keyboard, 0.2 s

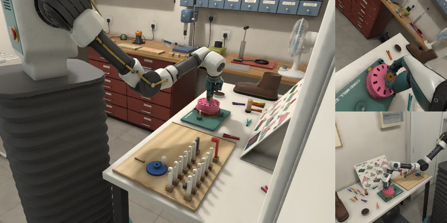R 225 436 1057, 1 100 0, 29 -1 96, 20, tips 15 29 124, 24 63 125, 6 64 125, -10 43 56, -22 42 51. Base. Camera 535, 2 45 90, 100 -5 0

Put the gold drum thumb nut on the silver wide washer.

> f2 s1 x14 thumb -1 -8 2 index 1 3 0 middle 0 4 1
